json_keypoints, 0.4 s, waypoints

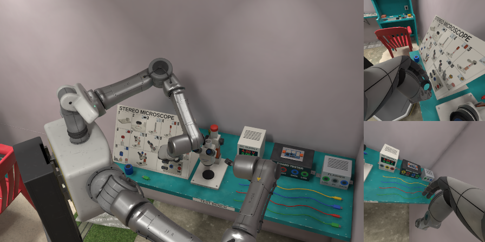R 584 -360 289, -1 1 -100, 99 17 -1, 69, tips 12 8 134, 26 94 136, 7 94 135, -11 44 71. L 439 53 194, 47 18 -86, 63 -75 19, 29, tips 15 -26 134, 26 -70 135, 7 -73 135, -11 -46 60. Base. Camera -55 -1056 1362, 34 70 -62, 87 -48 -7
{"right": {"points": [584.6, -360.2, 408.7, 539.6, -367.1, 289.1, 627.6, -352.0, 288.4], "thumb": [11.7, 8.3, 133.9], "index": [25.7, 93.6, 135.6], "middle": [6.7, 94.0, 135.5], "ring": [-11.0, 43.6, 71.3]}, "left": {"points": [382.7, 31.2, 297.3, 454.6, 34.5, 198.2, 423.8, 71.3, 189.1], "thumb": [14.6, -26.3, 134.2], "index": [25.9, -70.0, 135.5], "middle": [6.7, -72.7, 135.0], "ring": [-10.7, -46.2, 60.2]}, "base": [0.0, 0.0, 0.000]}

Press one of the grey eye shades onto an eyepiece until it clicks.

{"right": {"points": [584.6, -360.1, 408.8, 539.7, -367.0, 289.1, 627.7, -351.9, 288.5], "thumb": [11.5, 8.6, 133.9], "index": [25.7, 93.5, 135.6], "middle": [6.7, 93.9, 135.5], "ring": [-11.0, 43.6, 71.4]}, "left": {"points": [393.0, -23.1, 345.8, 470.4, 14.5, 260.4, 442.2, 28.7, 247.9], "thumb": [15.6, -44.3, 129.2], "index": [24.4, -60.6, 132.7], "middle": [6.2, -65.2, 132.8], "ring": [-10.7, -45.6, 60.3]}, "base": [0.0, 0.1, 0.000]}
